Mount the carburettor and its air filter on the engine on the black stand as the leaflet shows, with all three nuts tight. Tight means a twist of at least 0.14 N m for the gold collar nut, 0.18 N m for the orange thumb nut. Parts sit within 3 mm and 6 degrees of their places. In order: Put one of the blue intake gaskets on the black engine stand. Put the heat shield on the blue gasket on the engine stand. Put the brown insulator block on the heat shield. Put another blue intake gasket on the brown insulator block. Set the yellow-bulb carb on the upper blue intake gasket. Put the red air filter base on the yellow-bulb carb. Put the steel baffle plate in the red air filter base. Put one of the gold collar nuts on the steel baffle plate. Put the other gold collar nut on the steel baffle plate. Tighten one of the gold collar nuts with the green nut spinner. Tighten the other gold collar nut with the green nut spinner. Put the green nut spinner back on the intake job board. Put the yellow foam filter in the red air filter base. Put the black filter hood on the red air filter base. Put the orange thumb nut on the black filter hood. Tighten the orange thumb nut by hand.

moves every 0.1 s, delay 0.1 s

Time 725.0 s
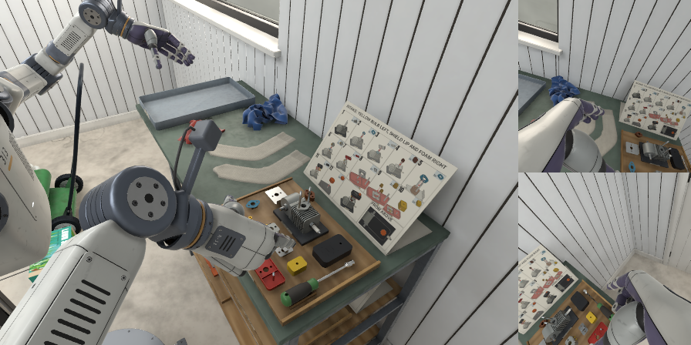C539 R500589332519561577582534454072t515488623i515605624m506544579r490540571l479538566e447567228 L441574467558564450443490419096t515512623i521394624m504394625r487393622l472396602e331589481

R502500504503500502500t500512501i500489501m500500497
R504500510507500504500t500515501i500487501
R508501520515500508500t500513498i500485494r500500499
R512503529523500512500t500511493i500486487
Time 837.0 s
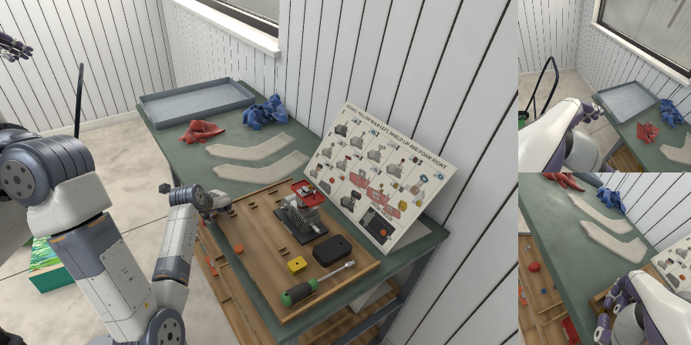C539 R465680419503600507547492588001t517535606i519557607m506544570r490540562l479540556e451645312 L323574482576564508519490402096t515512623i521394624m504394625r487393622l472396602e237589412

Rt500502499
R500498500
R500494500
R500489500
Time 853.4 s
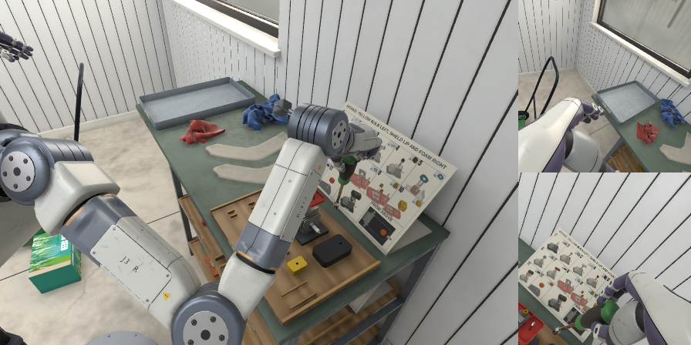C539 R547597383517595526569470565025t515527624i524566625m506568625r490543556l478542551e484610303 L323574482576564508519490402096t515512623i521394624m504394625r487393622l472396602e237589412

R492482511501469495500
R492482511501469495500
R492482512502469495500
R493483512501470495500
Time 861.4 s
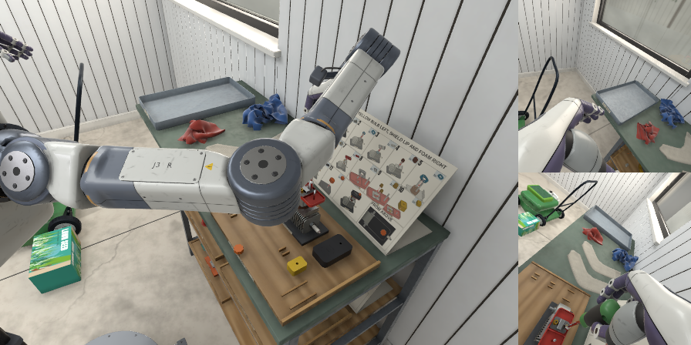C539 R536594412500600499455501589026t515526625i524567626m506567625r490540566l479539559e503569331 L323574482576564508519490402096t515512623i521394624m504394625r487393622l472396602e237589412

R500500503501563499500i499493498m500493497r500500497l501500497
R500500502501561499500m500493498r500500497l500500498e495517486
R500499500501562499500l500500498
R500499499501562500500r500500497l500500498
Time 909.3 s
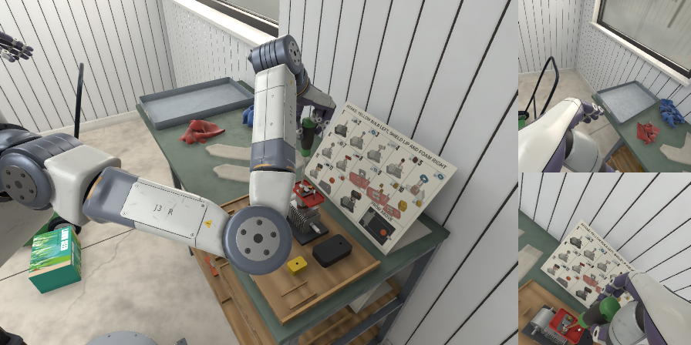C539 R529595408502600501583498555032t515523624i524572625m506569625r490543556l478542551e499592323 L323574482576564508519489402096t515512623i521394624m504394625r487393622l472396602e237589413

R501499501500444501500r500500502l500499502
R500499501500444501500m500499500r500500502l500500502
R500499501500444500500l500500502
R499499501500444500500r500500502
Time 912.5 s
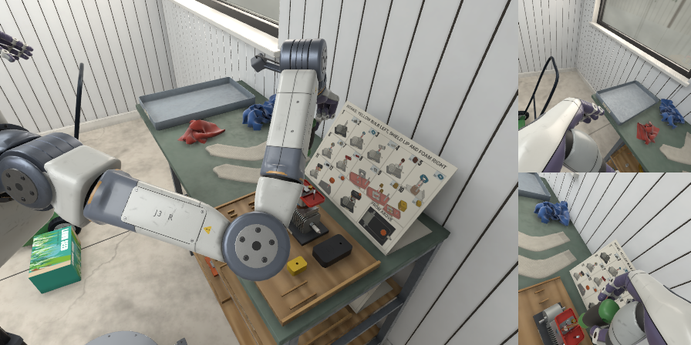C539 R529594409500600499549501587037t515521624i524573625m507573625r490540562l478539556e499594324 L323574482576564508519489402096t515512623i521394624m504394625r487393622l472396602e237590413

R500500500500435500500r500500502
R500500500500437500500l500500501
R499500499500439500500t500501500i500499500m500498500l501500501e506416519
R500499499501451500500t500505500i500490500m500495500
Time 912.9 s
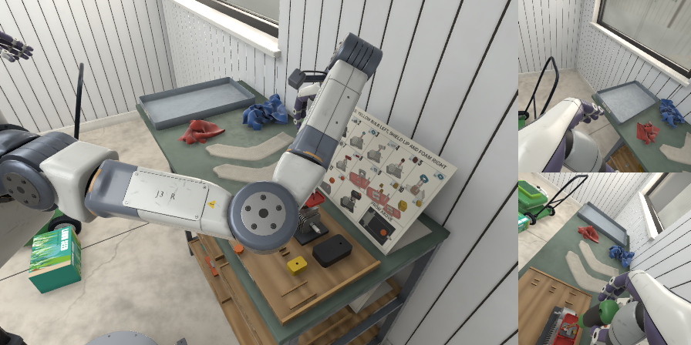C539 R529594409500600499454501589037t515521624i524573625m507573625r490540565l478539559e502579328 L324574482576564508519490402096t515512623i521394624m504394625r487393622l472396602e237590413

R499499501501468501500i500493500m500495500
R500500500500497501500t500504500i500495500m500495500
R501501499499527500500t500499500i499500500m500495500
R500501499500548500500t501502499i499498499m500499499
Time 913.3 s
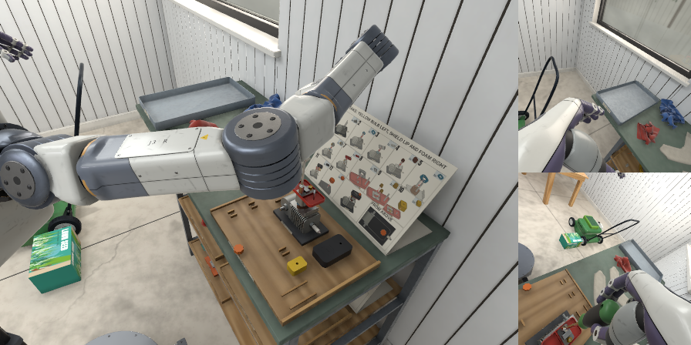C539 R528594409500600500419500559029t515524625i524567626m507569626r490540566l479539559e502559334 L323574482576564508519489402096t515512623i521394624m504394625r487393622l472396602e237589412

R500501500501559500500t501509498i499495499m500498499r500500499l500501499e496585483
R501500501501563500500t502515497i499493498m500496498r500500497l500500497
R501500501499566499500t502516497i499492498m499494498
R499499501499566499500t502514497r500500497l501500497
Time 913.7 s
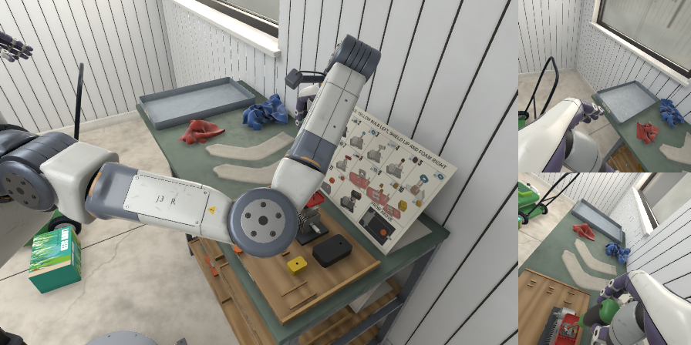C539 R529594408499600500470500595028t514524624i524567625m507568625r490540565l479539559e501588327 L324573481576564508519490402096t515512623i521394624m504394625r487393622l472396602e237589412

R500499500500566500500r500500497
R501500499501565500500i499491498m500494498l501501498
R501500500500565500500r500500497l500500498
R499499501499565500500
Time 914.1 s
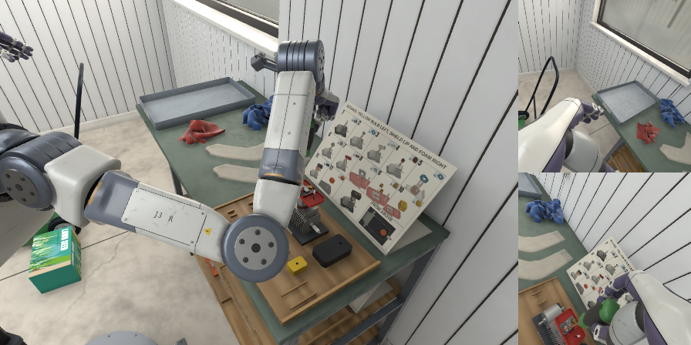C539 R529594408499600501564500577026t514525624i524567625m506567625r491540561l480539555e499595325 L323574482576564508519490402096t515512623i521394624m504394625r487393622l472396602e237589412

R499499501499565500500r500501497l500500498
R500499500499559499500t502509498i499494499m500496499r500500499
R501499499499543499500t500502500i500499500m500499500r500500501l500500501
R500499499500517500500t500498500i500502500m500502500
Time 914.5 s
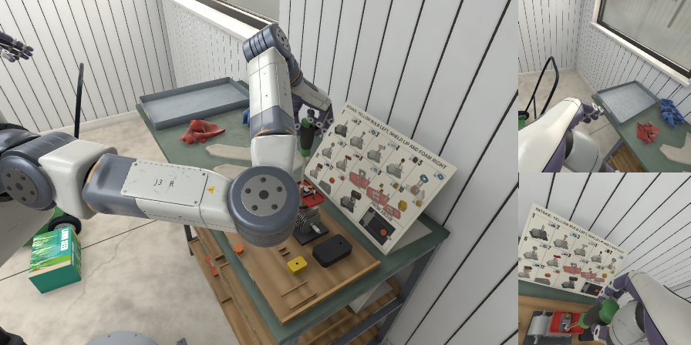C539 R529594409500600501600500503027t514525624i524567626m506567625r491540558l479539552e502573329 L323574482576564508519489402096t515512623i521394624m504394625r487393622l472396602e237589413

R500500499500482501500t500497500i500504500m500504500
R500500500500454501500t500496500i500505500m500505500e497562485
R501501500500439500500
R501501499500435499500i500503500r500500502l500500502
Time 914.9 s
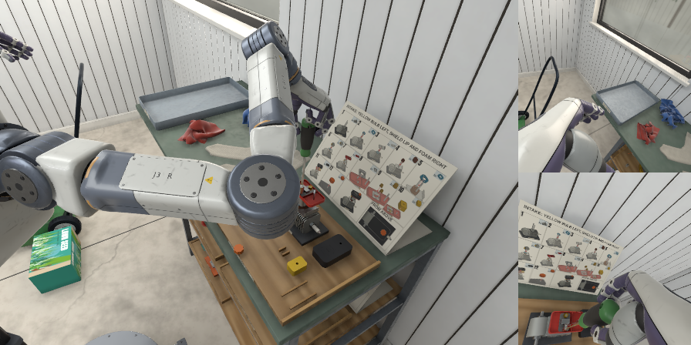C539 R529594409499600500599501514034t514522624i524571626m506571625r491540560l479539554e502577328 L323574482576564508519489402096t515512623i521394624m504394625r487393622l472396602e237590413

R500500500501434499500t501500500r500499503
R499500501500435500500t501500500e494521498
R500500501500435500500r500500502l500500502
R500500500500435500500r500500502
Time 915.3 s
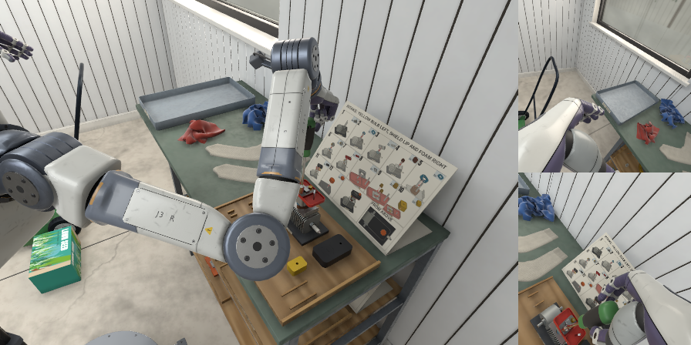C539 R529594408499600500562500579038t514520624i524573626m506573626r491540562l479539556e499595325 L323574482576564508519489402096t515512623i521394624m504394625r487393622l472396602e237590413

R500501499501434500500l500500502
R499500500501435500500r499500502l500500502
R500500500501440500500
R500499499500445500500t500502500i500497500m500498500r500501502e504414515
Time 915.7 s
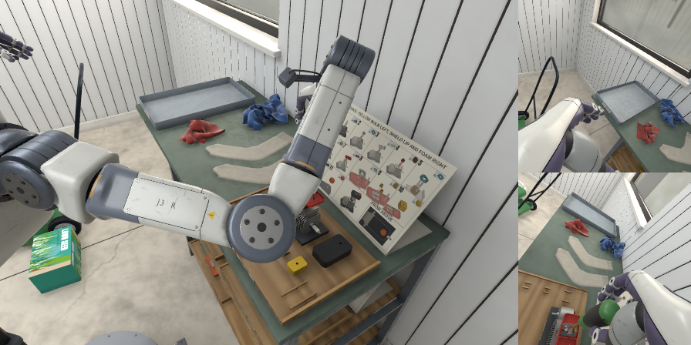C539 R528594409499600500468500595038t515520624i524574626m506573626r490539564l478539558e501585328 L323574482576564508519490402096t515512623i521394624m504394625r487393622l472396602e237589412

R500499498500457500500t500505500i500493500m500494500r500501501l501500501
R498499501500470500500t500505500i500493500
R500500502501485500500t500505500i500493500m500494500
Rt500502499i500497499m500499499
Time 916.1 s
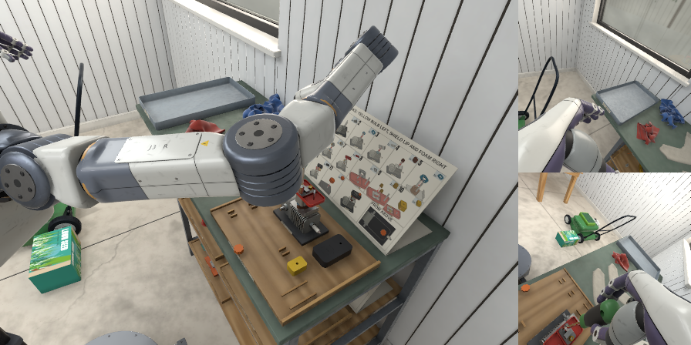C539 R528594408500600500420500560030t515524625i524568626m506569626r490540566l479539560e502559334 L323574482576564508519490402096t515512623i521394624m504394625r487393622l472396602e237589413

R501500499500499500500t501507498i499496498m500497498r500500499l500500499
R500500499t501513497i499494498m500495498r500500497l500500497
Rt501515497i499493498m500494498
R499500500500505500500r500500497l501500497
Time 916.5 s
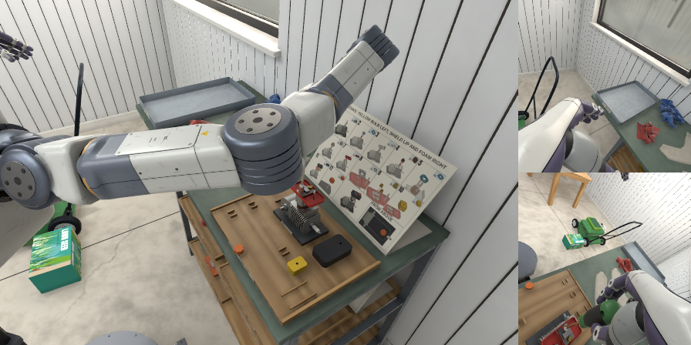C539 R529594408500600500417500556027t515525624i524566625m506567625r490540565l479539558e502557336 L323574482576564508519490402096t515512623i521394624m504394625r487393622l472396602e237589413

R500500499500523500500i499492498m500493498r500500497
R500500499500543500500r500500497l501501498
R500500500500556500500r500500497l500500498e497587478
R501500502500562500500
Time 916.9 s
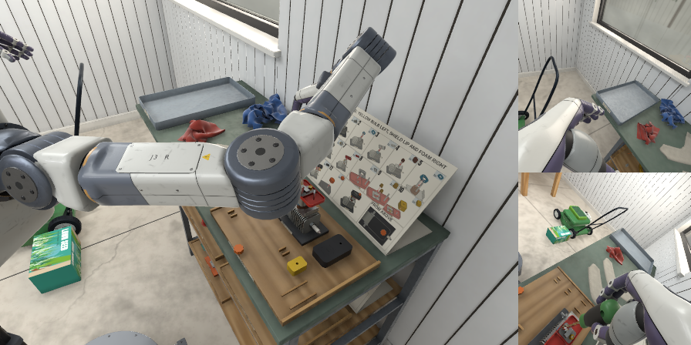C539 R529594408500600499436501577026t515525624i524566625m506567625r490540561l479540555e502570329 L323574482576564508519489402096t515512623i521394624m504394625r487393622l472396602e237589413

R501500501500566500500r500501497l500500498
R500500501500566500500
R500500500500566500500e494516491
R501500499499565500500r499501498l500501499
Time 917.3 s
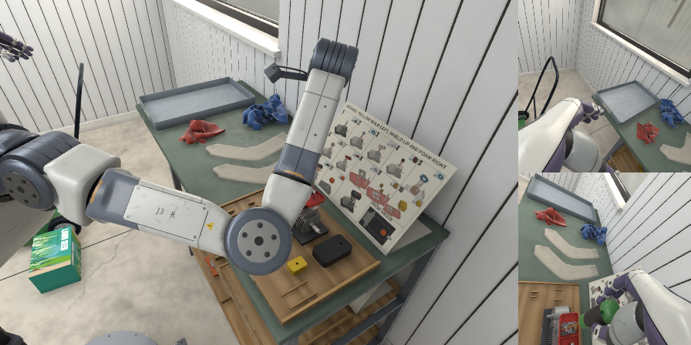C539 R529594409500600500505500600026t515525624i525566625m507567625r490540558l479540553e499594326 L323574482576564508519489402096t515512623i521394624m504394625r487393622l472396602e237590413

R500500499499565499500
R500500500499566499500
R499500501500566500500t502514496r500502499l500501499
R500500501499564500500t502512497i498494498m500495498r500501500
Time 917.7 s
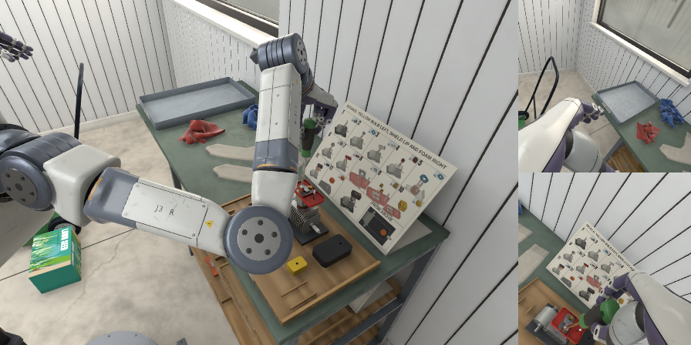C539 R529594408499600500586500550026t515525624i525566625m507567625r490542556l478541552e500589325 L323574482576564508519490402096t515512623i521394624m504394625r487393622l472396602e237589412

R500500499499549500500t501505499i499497499m500498499
R501499498499530499500t500499500i500501500m500501500r500499500l500499501
R501500499500495500500t500497500i501503500m500503500r500499500
R501500500500463501500t500496500i500504500m500505500
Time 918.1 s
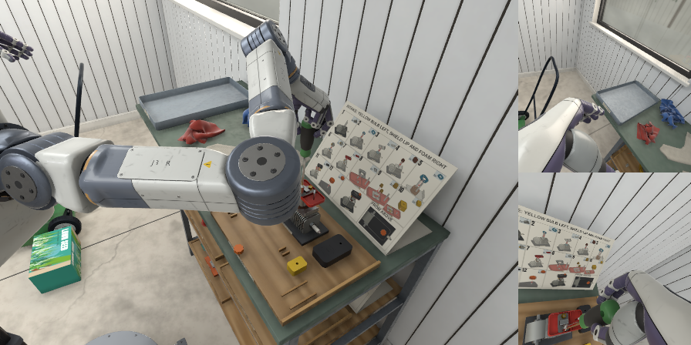C539 R529594408500600500599500486028t515524624i524567625m507568625r490542556l478541551e502566331 L323574482576564508519489402096t515512623i521394624m504394625r487393622l472396602e237589412

R500500500500443501500t500495500i500506500m500505500r500500503l501499502e494574484
R500500500500436500500t500498500r500499504l501498503
R500501500500435499500i499502500l501499505
R500500501501435499500r500499505
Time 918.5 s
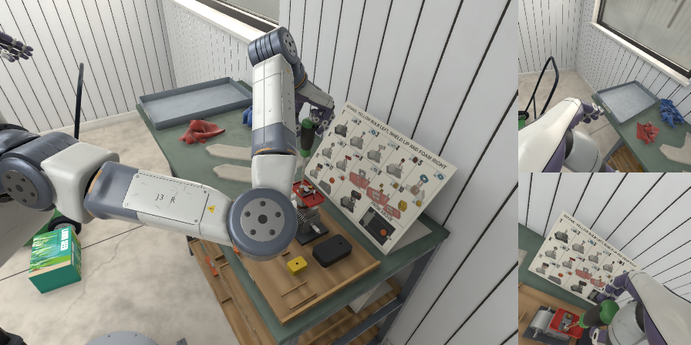C539 R529594408499600499588501547039t515520624i525573625m507573625r490541559l478540554e500588326 L323574482576564508519490402096t515512623i521394624m504394625r487393622l472396602e237589412

R500500501501435500500l501499503
R500500500500434500500r500500504l500500502e503491503
R500501500500435500500r500500502l500500502
R500500500500435500500r500500502
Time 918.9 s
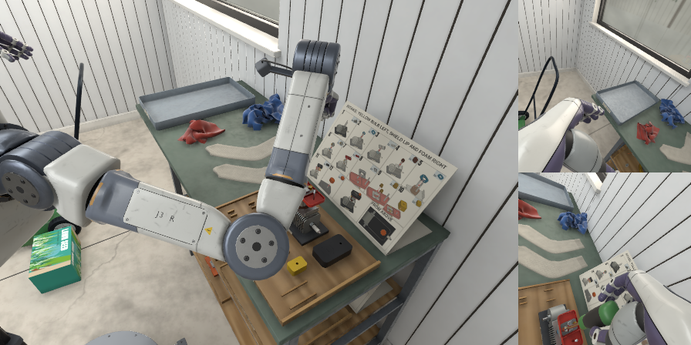C539 R529594409499600499520501598038t515520624i524573625m507574625r490540564l479539558e499595326 L323574482576564508519489402096t515512623i521394624m504394625r487393622l472396602e237589412

R499500500501438500500
R500499498501443500500
R500499498500452500500t500508500i500495500m500492500
R500498499500467500500t500510500m500490500
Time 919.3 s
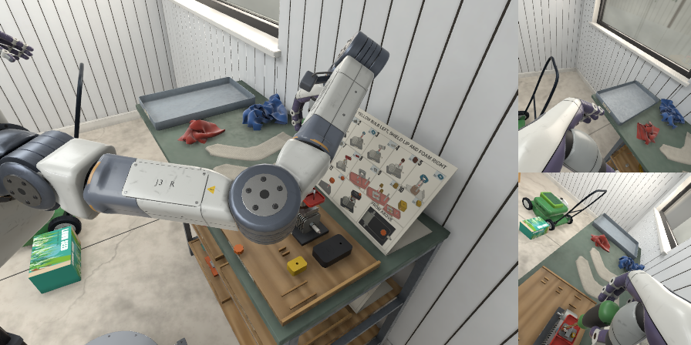C539 R528595409500600500440500580038t515520624i524573625m507574625r490540566l478539559e502572329 L323574482576564508519490402096t515512623i521394624m504394625r487393622l472396602e237589412

R499500501500486500500t500504500i500495500m500495500e499481513
R500502500500515500500t500499500i500495500e503534488
R501502500500539500500t501503499i500499500m500497499
R501501500501556500500t501510498i500498499m500495498r500500498l501500499e498587478
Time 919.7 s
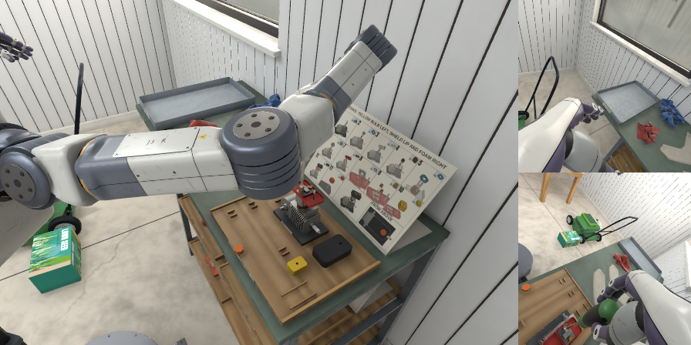C539 R528594409500600500421500561027t515525625i524568626m507567626r490540566l478539559e502561333 L323574482576564508519489402096t515512623i521394624m504394625r487393622l472396602e237589412

R501499500501562500500t502515497i499496499m499493498r500500497l501500497
R501500500500566500500t502515496i499494498r500500497
R500499501500565500500m499492497r500500497l501500497
R500499501500565500500i499493498r500500497
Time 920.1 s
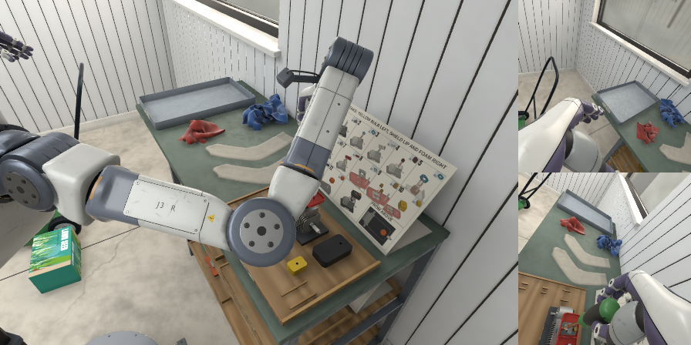C539 R529595408499600500494500600024t515528624i523568625m506566625r490540563l479539557e500591326 L324574482576564508519490402096t515512623i521394624m504394625r487393622l472396602e237590413

R500499500500566500500t501513497r500500497l501501498
R500499500499566500500r500500497l500500498
R499499500499566500500
R499499501499565499500r500501497l500500498
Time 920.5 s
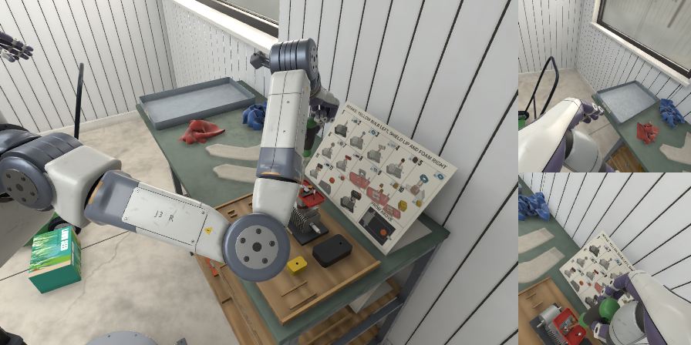C539 R529595408499600501573500568024t515528624i523567625m506566625r490540560l479539554e499593324 L324574482576564508519490402096t515512623i521394624m504394625r487393622l472396602e237590413

R499499501499564499500t501512497i500494499m500493498r500501498
R501499499499550499500t500505499i500498500m500497499r499500500l500501500
R501499498499530500500t500499500i500501500m500501500r500499502l500500501
R500500499500495501500t500497500i500503500m500503500
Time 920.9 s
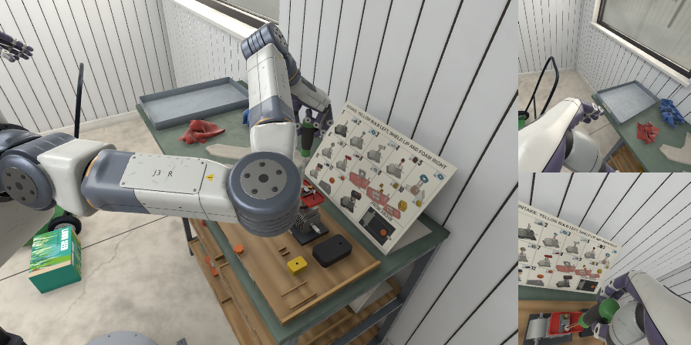C539 R529594409500600500600500493024t515527624i524568625m506566625r490540558l479540552e502569330 L323574482576564508519489402096t515512623i521394624m504394625r487393622l472396602e237590413

R500500500500463501500t500496500i500505500m500505500
R500500500500443500500t500494500i500506500m500506500r500500502l500500502e494572483
R501500499500436499500i500502500r500501504
R501501500500435499500r500500503
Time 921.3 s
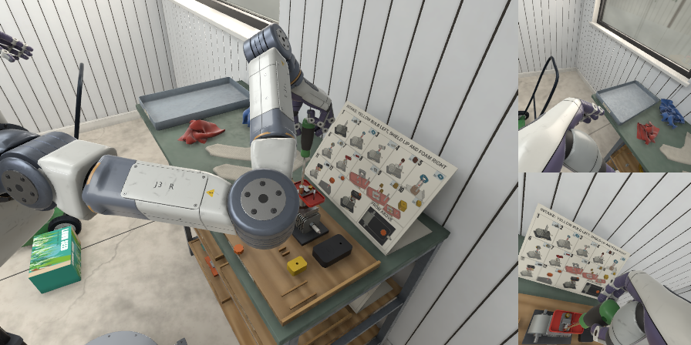C539 R529594409499600500596501526034t514523624i524573625m506571626r491539560l479539554e501582327 L323574482576564508519489402096t515512623i521394624m504394625r487393622l472396602e237590413

R500501501500435500500t501499500r500500502l500500502
R499500501500435500500r500500502
R500500500501435500500
R500500500501434500500i500501500r500500502l500500502
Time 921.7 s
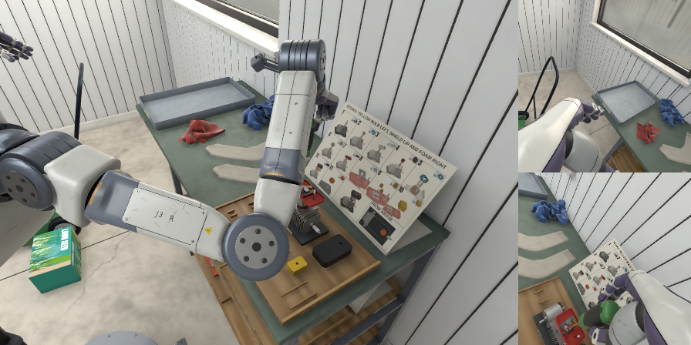C539 R529594409499600499542501591038t515520624i524573625m506573626r491540563l478539556e499595326 L323574482576564508519489402096t515512623i521394624m504394625r487393622l472396602e237589412

R500500500500434500500
R499500500500438500500r500500502
R500500499501444500500l501500502
R500499498501452500500t500507500i500493500m501495500l501500501e500418516
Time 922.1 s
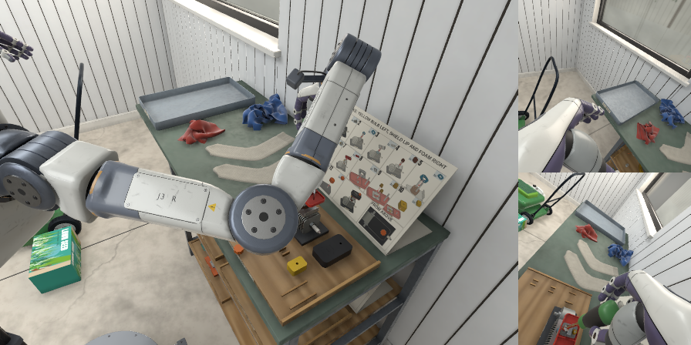C539 R528595409500600499457501590039t515520624i524574625m506573626r491540566l478539558e502581328 L323574482576564508519490402096t515512623i521394624m504394625r487393622l472396602e237589412

R500498499501466500500t500510500i500490500
R499500501500479500500t500505500i500495500m500494500
R500501501500491500500t499500500i500498500m500499500
Rt500505499i499497499m500497499r499500499
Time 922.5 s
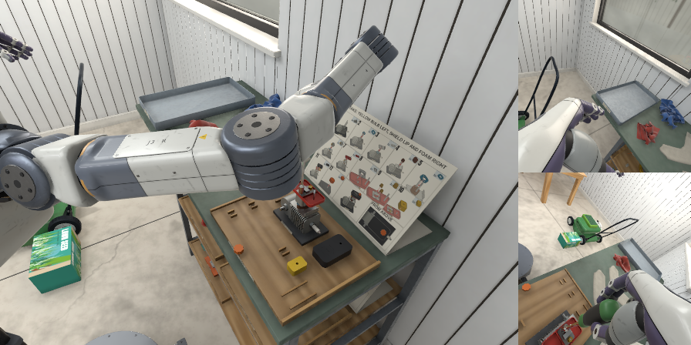C539 R528594408500600500419500559028t515526625i524567626m507569626r491540566l479539559e502557335 L323574482576564508519490402096t515512623i521394624m504394625r487393622l472396602e237590413

Rt501511497i499495498m500495498r500500497l500500497
Rt501515496i499494498m500494497r500500497
Rr500500497
Ri499493499m500493498r500500497l501501498
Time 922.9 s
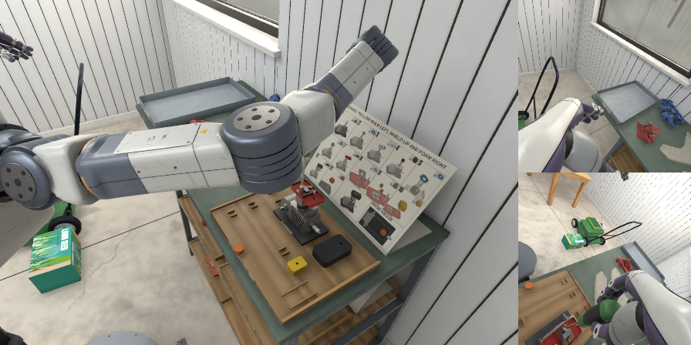C539 R529594409500600500418500557026t516527624i523566625m506568625r490540565l479539558e501557335 L323574482576564508519490402096t515512623i521394624m504394625r487393622l472396602e237590413

R500500500500504500500r500500497l501501498e502508497
R501500499499523500500i499492498r500500497l500501498e502537480
R501501499499543500500
R501501500500557500500r500500497l500500498e498587479
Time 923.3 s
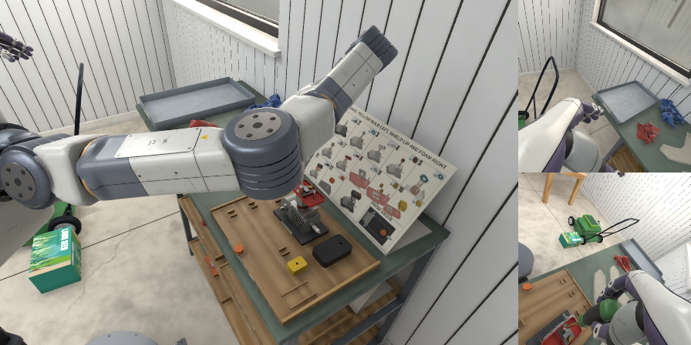C539 R528594409500600499424501565025t515527624i523566625m507568625r490540561l479540555e502561333 L323574482576564508519489402096t515512623i521394624m504394625r487393622l472396602e237589412

R500500501501562500500
R501500501500566500500t501514496i499494498r500501498l500501498e489559490
R501500501500566499500
R500500500499566499500
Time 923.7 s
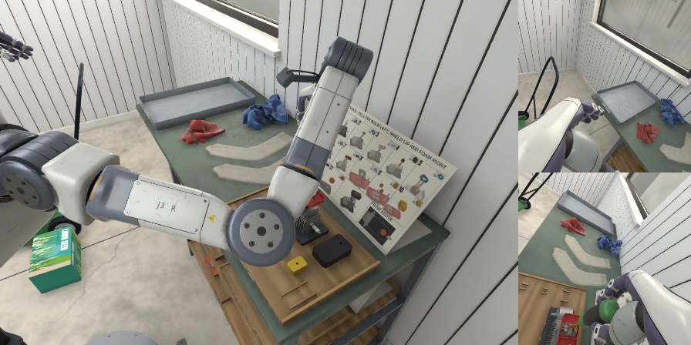C539 R529594409499600500494500600025t515527624i524565625m507568625r491540558l479541552e500591327 L324574482576564508519490402096t515512623i521394624m504394625r487393622l472396602e237589412

R500500499500565500500r499501499l500501499
R500500500500564500500
R500500501499565500500
R500500501499566500500r500502499
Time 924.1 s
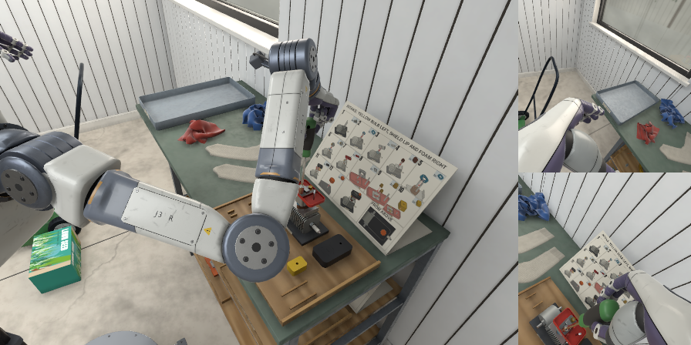C539 R529594408499600501573500568025t515527624i524566625m507568625r490541557l478542551e499594325 L323574482576564508519490402096t515512623i521394624m504394625r487393622l472396602e237589412

R500500500499564500500t501512497i499494499m499494498r500501500
R500500499499550499500t500505499i500498499m500498499
R501500499499529500500t500499500i500501500m500501500r500499500
R501500499500495501500t500497500i500503500m501503500r500499500
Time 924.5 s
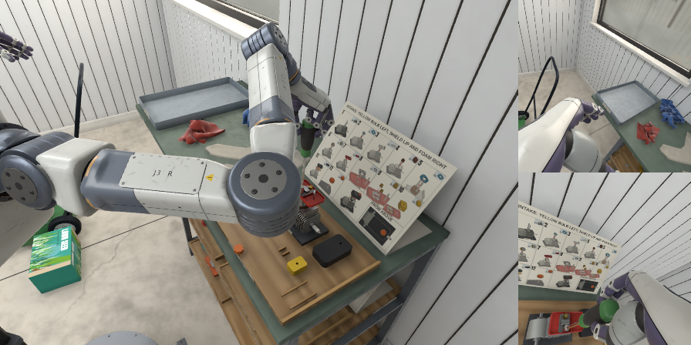C539 R529594408500600500600500493025t515527624i524566625m506568625r490542556l478542551e502569330 L323574482576564508519490402096t515512623i521394624m504394625r487393622l472396602e237589412

R501500500500463501500t500496500i500505500m500504500e498554486
R500500500500443500500t500496500m500504500
R501501499500437500500i500503500m500502500r500500503l500499501
R500500500500435500500i500502500m500501500r500499504l501498505
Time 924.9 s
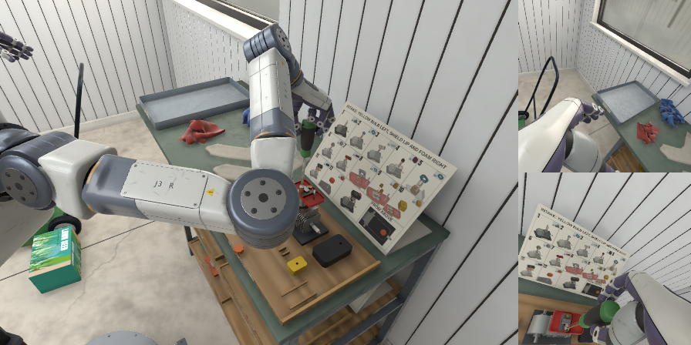C539 R529594409499600500599501516033t515523624i524570625m507572625r490541556l478542551e501582327 L323574482576564508519489402096t515512623i521394624m504394625r487393622l472396602e237589412

R500500501501435499500r500501505l501497504e492531496
R499500501501435499500i500501500r500499505l500499504
R500500500500435500500r500499504l500500503
R500500500500434500500r500499503l500500503
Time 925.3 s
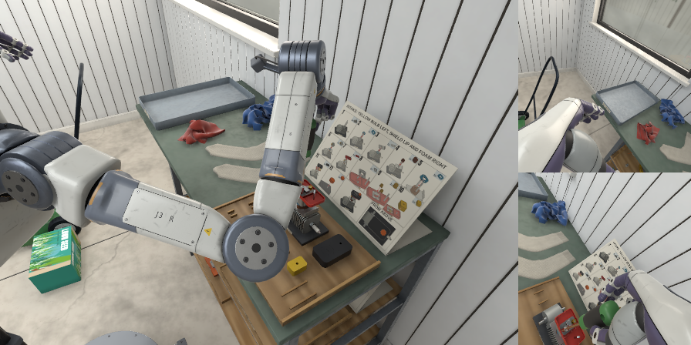C539 R529594409500600500551500586037t515521624i524572625m507573625r490541561l479540555e498596325 L323574482576564508519490402096t515512623i521394624m504394625r487393622l472396602e237589412

R500500500500434500500r500500502
R499500500501438500500
R500499498500443500500l500500501
R500499498500451500500t500504500i500493500m500492500r500500501
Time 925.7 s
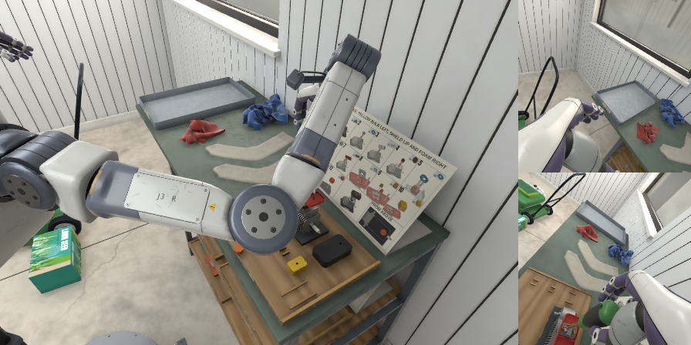C539 R528595409500600500457500590037t515521624i524573625m507573625r490540565l478540559e502581328 L323574482576564508519490402096t515512623i521394624m504394625r487393622l472396602e237589413

R500499499500466500500i500491500m500490500
R499500501501487501500t500504500i500496500m500495500e500484513
R500501500500516500500t501500500e504534489
R502502499500540500500t501507499i499499500m500498499r500500499
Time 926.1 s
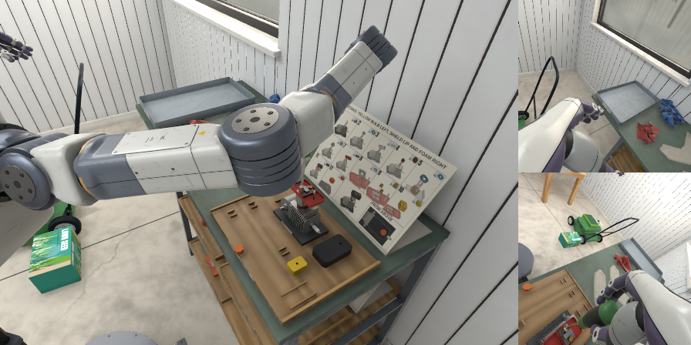C539 R528594408500600500420500560029t515522624i524567625m507567626r490540566l478540559e501557334 L323574482576564508519490402096t515512623i521394624m504394625r487393622l472396602e237589412

R501501500500555500500t501512498i499495499m499494498r500500497l501500498e498586480
R501500501500562500500t501515496i499493498m499493497
R501500501500566500500t501513497r500500497l501501497
R500500501500565499500t501514497i499492499m500492498r500500497e491534490
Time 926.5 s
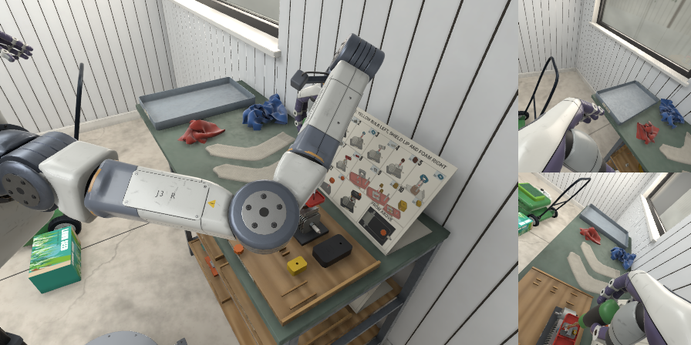C539 R529595408499600499472500596027t515525624i524567625m506567625r490540564l479540558e501585327 L324573481576564508519490402096t515512623i521394624m504394625r487393622l472396602e237589412

R500500500500566499500i499493499r500500497l500500498
R500500499500565499500i499493498r500500497l500500498
R500500500500566500500
R500500501500565500500r500501497l500501498
